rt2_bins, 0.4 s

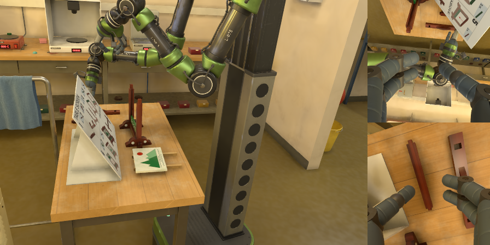R 522 -348 106, 18 -6 -98, -33 -95 0, 35, tips 0 -27 145, 12 25 146, -12 26 146. L 457 -87 420, -15 -59 -79, 98 -19 -5, 26, tips 0 22 145, 12 -21 146, -12 -21 146. Base. Camera 704 1096 721, -39 -81 -45, -91 40 8

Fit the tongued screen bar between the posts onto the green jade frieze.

0 118 140 101 132 155 151 182 128 128 128 128 128 128 128 128 128 128 128 128 128 128 128 201 128 128 128 128 128 128 128 128 128 128 128 128
